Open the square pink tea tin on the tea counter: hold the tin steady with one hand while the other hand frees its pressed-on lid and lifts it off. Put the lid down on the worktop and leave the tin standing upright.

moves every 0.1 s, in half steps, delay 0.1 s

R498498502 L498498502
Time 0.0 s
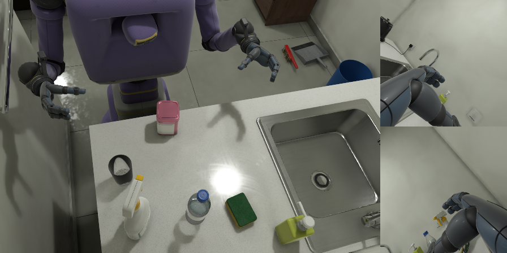C560 R435673363598502482484471406083t517489604i526592607m507592607e383733445 L565673401463502407407508537083t517511604i526408607m507408607e542733495

Lt500502499i500498499m500498499
Lt500508497i500492496m500492496
R500498502 Lt499514492i500485491m500485491
L500498502t498516489i500483489m500484489
Lt500514489i500486490
Li500492493m500492493
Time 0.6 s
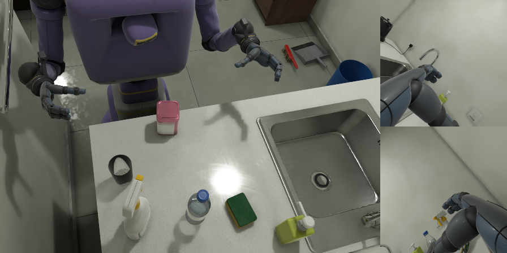C560 R435673363598502482484471406083t517489604i526592607m507592607e383733445 L566673401463502407407508537083t516527594i526391596m507391596e542733495

Lt501504496
hold
Li500501501m500501501
R505504505500500502500 L492500501502504498500t500494506i500512509m500512509
R514512510503500506500 L481506497503510494500t500489508
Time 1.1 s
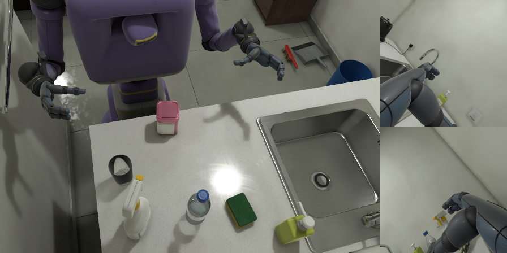C560 R436674364598503482484471406083t517489604i526592607m507592607e383733445 L565673401462503407408508538083t517530592i526390595m507390595e542733495

R525522517507498509500 L467512492507516491500i500511508m500511508
R533532522510498513500e488500514 L454516488510522486500t500492505
R538538525510498517500e482498515 L447518485512526484500
R540540527510496517500e500502514 L445518483512528484500t500497502i500508502m500504501
R542540527510496517500e514506514 L443516484512528484500t500505497i500501500m500501500
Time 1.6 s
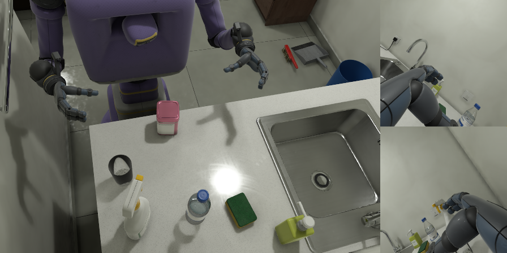C560 R445683369597517485489477403083t517489604i526592607m507592607e382733449 L552678397445517418419515557083t517518600i526402603m507402603e551729498

R542540527510498517500e499502508 L443516484512528484500t500501500i500499500m500499500
R540540527510498517500e495500505 L443518482512528482500t500493503i500505502m500502501
R538540527510496517500 L443518482512528482500t501478507i500517503m500508502
R540538527510496517500e508502503 L445516483512526484500t500498501i500499500m500499500
R542538525510498517500e499500496 L445518483512526484500t500505497i500495498m500495498
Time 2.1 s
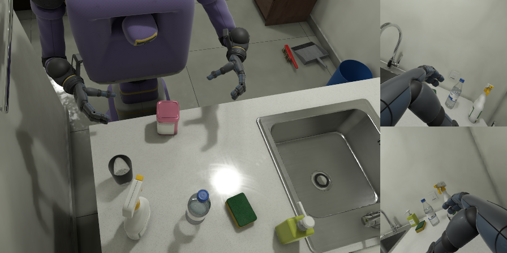C560 R456695376594533490495486401083t517489604i526592607m507592607e384734452 L537684392430535438440518578082t517508604i526410605m507410605e561724493

R539540523510498517500 L445520483512528484500t500511496
R537542523510496517500e514504500 L445522483512528484500
R539542521510496515500e503500492 L445524485512526484500t500502499
R539544519510498517500e505500489 L445528485512526482500
R533542518508498515500e509500489 L454528488510526484500
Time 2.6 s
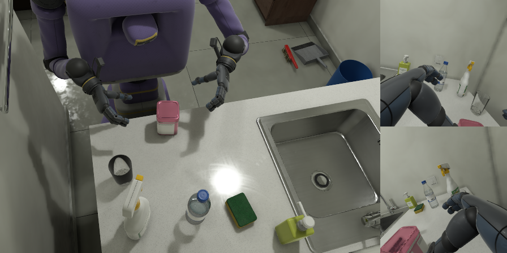C560 R467708382588548496499495400083t517489604i526592607m507592607e385734450 L521692388424553462464515592083t517518600i526401602m507401602e567719483

R526534515508498511500e500498484 L462526491509522489500
R519526509507498509500e498496482 L473520494507516491500
R513518506505498507500e502498488 L479512497505510493500
R507512505 L488508500503506495500
R503502504500500502500
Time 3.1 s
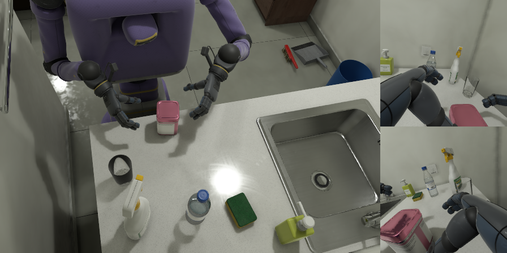C560 R473716384583555500500500400083t517489604i526592607m507592607e386734448 L515698386424561476479512597083t517518600i526401602m507401602e568717477

hold
hold
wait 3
R498496502 L498494502
hold
hold
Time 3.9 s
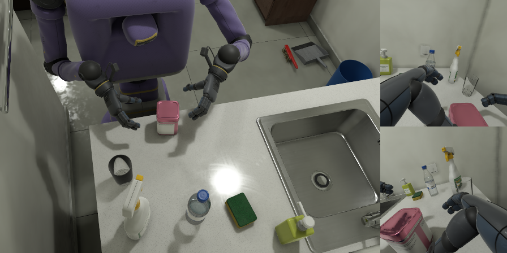C560 R473715384583556500500500400083t517489604i526592607m507592607e386734448 L515698386424561476479512597083t517518600i526401602m507401602e568717477

R500500502 L494500503
R515518504 L478506505
R533538508e507502507 L460516505
R554548511e512502496 L448528505
R566546511e517500479 L446538503
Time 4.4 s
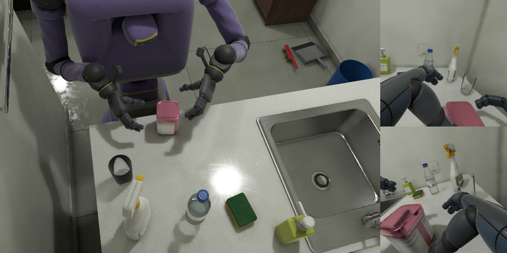C560 R478721385583556500500500400083t517489604i526592607m507592607e388734449 L509700387424561476479512597083t517518600i526401602m507401602e564721476

R568530509e521496465 L456540504
R559514506t500503501i500496500m500496500e523494461 L468534502t500499501
R543504504t500511503i500492501m500496501e520494467 L478526503t500491503i500507502m500503501
R525500503t500503501i500497500m500497500e513496478 L488516502t500498502i500502502m500502502
R510498503t500515503i500489501m500494501e507498489 L494508503t500486504i500511503m500505502
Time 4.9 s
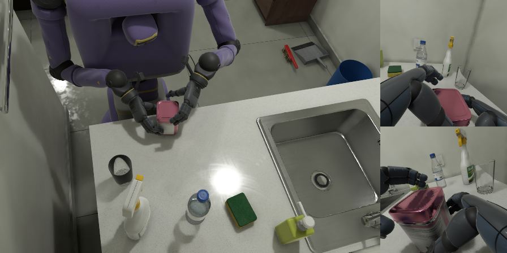C560 R493727387583556500500500400078t517494606i526588607m507588607e393733441 L500710387424561476479512597083t517514602i526403603m507403603e557725479

Rt500497499i500501499m500501499e501498496 Lt500502500i500500501m500500501
Lt500503499i500499500m500499500
Rt500493498
Rt500502500i500496500m500495500 Lt500499501i500504502m500504502
Rt500505500i500494500 Lt500494502
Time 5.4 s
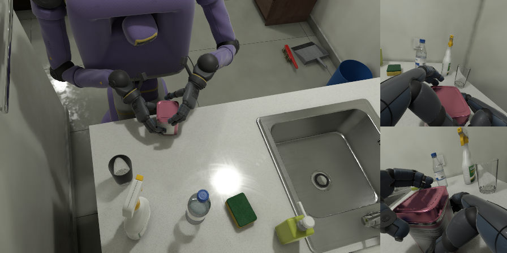C560 R494728387583555500500500400080t516493605i526588606m507588606e394733440 L500711387424561476479512597083t517515602i526404604m507404604e557725479

Rt500506500
Rt500505500i500501500m500495500 Lt500495502i500504501m500504501
Rt500499500i500502500m500495500 Lt500498501i500506500m500506500
Rm500499500 Li500505500m500505500
Rt501519501i500488500m500493500 Lt500503499i500505500m500505500
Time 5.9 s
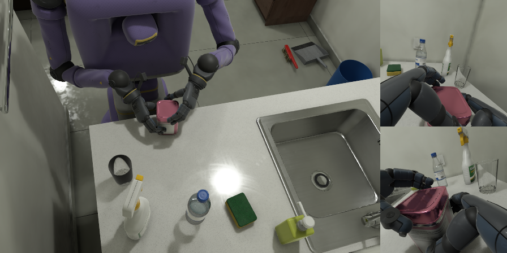C560 R494728387583556500500500400071t516497605i526584606m507584606e394733440 L500711387424561476479512597082t517509605i526412607m507412607e557725479

Rt502537497i500476498m500486500 Li500505500m500499500
Rt503550491i500466494m500481499 Li500505500
Rm500481499 Li500505500
Ri500466494 Lm500498500
hold
Rt504546490
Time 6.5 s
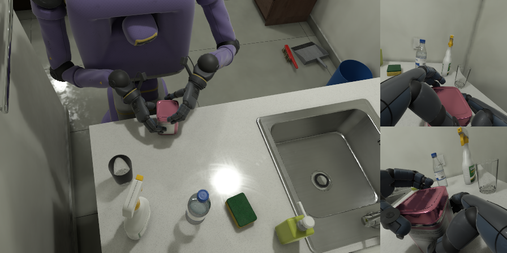C560 R494727387583556500500500400066t516501606i526582606m507582606e394733440 L500711387424561476479512597083t517512604i526413606m507413606e557725479

Lt500492503i500506501m500503501
Lt500474504i500518500m500510501
Lt501457502i500530497m500517500
Lt501454499i500534495m500519500
Lt501452498i500536494m500522499
hold
R500504502e497500496 L498494500
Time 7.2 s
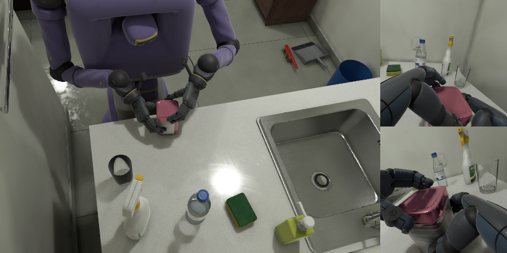C560 R494727387583556501501500400066t516501606i526582606m507582606e393733440 L500711387424561476479512597075t517506606i526416607m507415607e557725479

R500510502e493498493 L498490500m500521499
R498514502e491496491 L498486502
R498516502e491496491 L498478502
L498468502
L498470502
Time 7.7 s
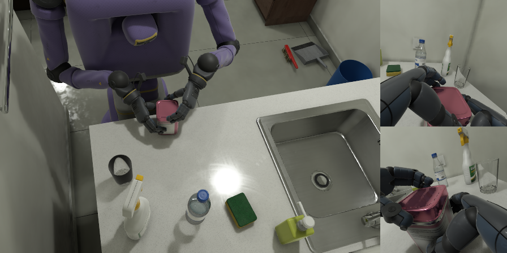C560 R494728387584555500501499400066t518501606i526582606m507582606e391732437 L500708387424561476479512597075t517506606i526416607m507416607e558724477

R500510500 L498466500
R498504502 L500464500
R498500502 L500466502
R500496502 L498474502
R498496502 L498484502
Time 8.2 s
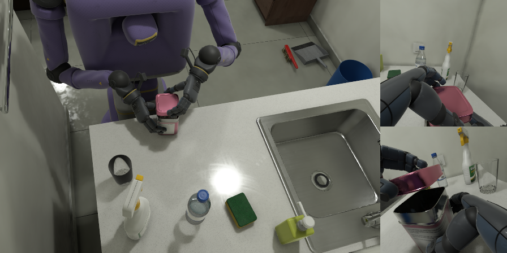C560 R494728387583555500501500400066t517501606i526582606m507582606e392732437 L500700387424561476479512597075t520506606i526416607m507416607e558723472

Lt497453498
hold
hold
hold
hold
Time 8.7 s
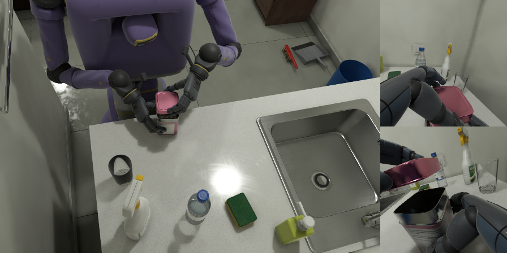C560 R494728387583556500500500400066t517501606i526582606m507582606e392732437 L500699387424561476479512597074t520506606i526416607m507416607e558722471

Lt496453498m501521499
hold
hold
L519496489t495461500i500530496m501517500
L541494474t494468501i500525497m501515500
L561498459t494472502i500523498m501513500
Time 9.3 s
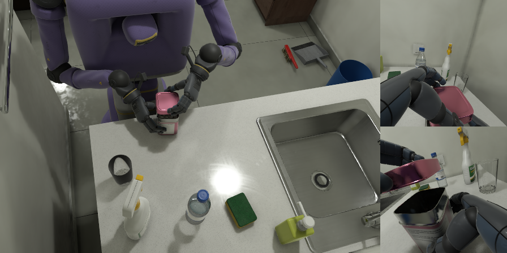C560 R494728387583556500500500400066t516501606i526582606m507582606e392732437 L503698385424561476479512597074t519506606i526416607m507416607e561721471

L574508451t494475502i500520498m501512500
L576524453t496477503i500519499m501511500
L571540458t497478503i500518499m501510500
L554562466t497479503i500517499m501510500
L539580474t498479503i500516499m501509500
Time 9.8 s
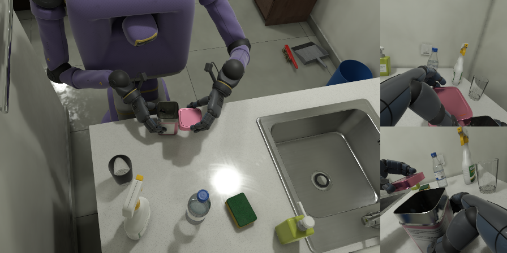C560 R494728387583556500500500400066t516501606i526582606m507582606e392732437 L522705373424561476479512597077t515509605i526417607m507417607e567717471

L522592487t499480503m501509500
L511594494m501508500
L502578500i500515500m501508501
L498556502
L498540502
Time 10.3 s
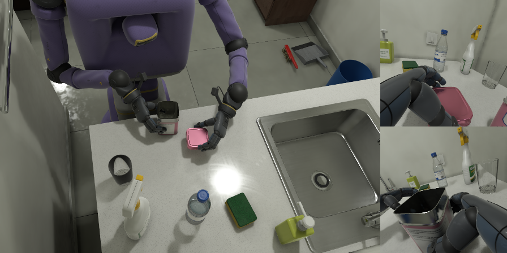C560 R494728387583556500500500400066t516501606i526582606m507582606e392732437 L527729369424560476479512597077t515509605i526417607m507417607e563721476

L498526502
L498516502
L498508502t500481503i500514499m501508500
hold
Lm501508500
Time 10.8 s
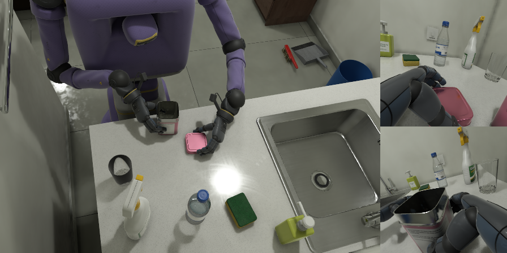C560 R494728387583556500500500400066t516501606i526582606m507582606e392732437 L527735369424560476479512597076t516508605i526417607m507417607e562721476

Lm501507500
Lm501507500
Rt502535496i500473497m500485500 Lt499486503i500510500m501506500
Rt500512500i500491500m500495500 L496500501t499495501i500504500m500502500
Rt500499500i500501500m500501500 Lt500501500i500499500m500499500
Rt500497500i500503500m500503500 L498498502t500503499i500497500m500497500
Rt500496500i500505500m500505500 L498494502t499504498i500495500m500495500
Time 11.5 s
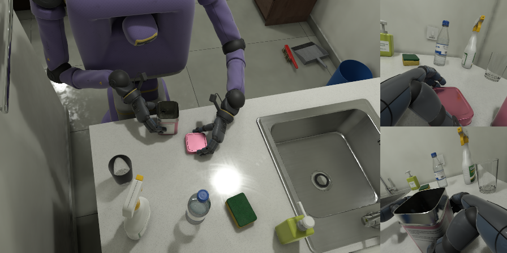C560 R494728387583556500500500400070t516498605i526584606m507584606e392732437 L527735369424561476479512597079t518511604i526416606m507416606e562721476

R492496503t501489498i500509500m500509500 L498490502t499512493i500486496m500484495
R482494502m500507500 L500484502t499511494m500484495
R464488499t501494499i500504500 L504472501t500505497m500489496
R449476499m500501500 L506460501t502499500m500496499
R449452499t500501500e459488479 L508448501
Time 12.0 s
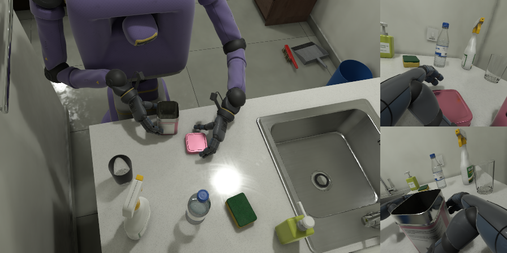C560 R489726387583556500500500400083t517488604i526592606m507592606e386731437 L527731370424560476479512597083t517521599i526401603m507401602e564720476

R458428500e473484467 L512442502t501499501
R467416498e491482461 L516440502t500499501
R476414501e504482457 L519442503
R480412501e514482452 L519442503t499499500
R482414502e521480451 L519444503
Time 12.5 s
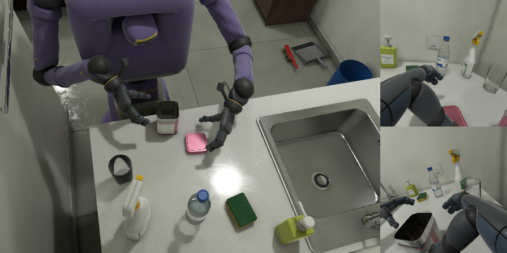C560 R479706386583556500500500400083t517489604i526592607m507592607e384726426 L532716370424561476479512597083t518518601i526401603m507401603e569715473

R488430502e523482459 L516454502
R492448501e518484467 L512466502
R494472503 L506480501
hold
L498498502
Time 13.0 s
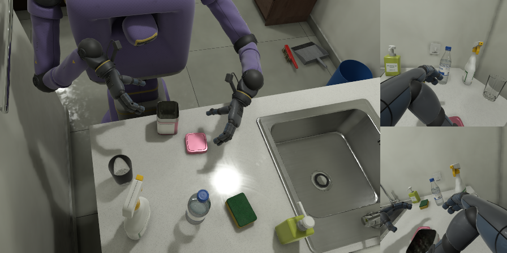C560 R477693386583556500500500400083t517489604i526592607m507592607e387723420 L535707370424561476479512597083t517518601i526401603m507401603e572712472

hold
hold
hold
R498498500
hold
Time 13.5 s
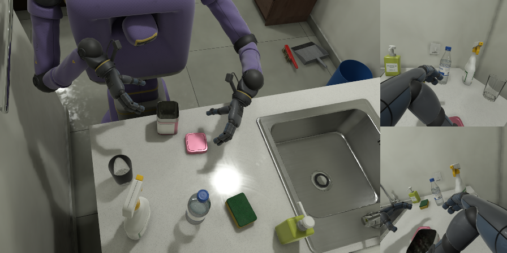C560 R477693386583556500500500400083t517489604i526592607m507592606e387723420 L535707370424561476479512597083t517518601i526401603m507401603e572713472

hold
hold
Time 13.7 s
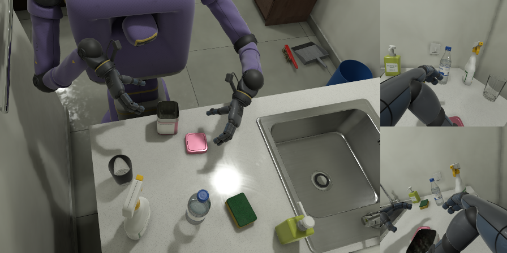C560 R477693386583556500500500400083t517489604i526592607m507592607e387723420 L535707370424561476479512597083t517518601i526401603m507401603e572713472

hold
hold
hold
hold
hold
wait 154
done
